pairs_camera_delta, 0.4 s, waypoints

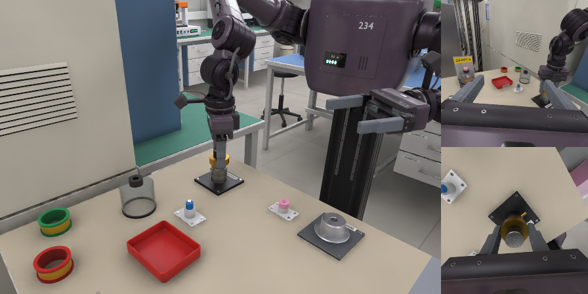R -3 25 781, 0 90 44, -13 -44 89, 47. L 233 -59 589, -99 13 -11, -15 -44 89, 110. Base. Camera 437, 1 -90 -44

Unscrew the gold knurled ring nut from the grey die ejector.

R: position x=-1 y=+0 z=+0 rotation rx=+0.1 ry=+0.3 rz=+0.2 grip=+15 | L: position x=-1 y=+0 z=+1 rotation rx=-0.1 ry=+0.1 rz=-0.1 | base forward=+0 left=-1 turn_left=+0.0
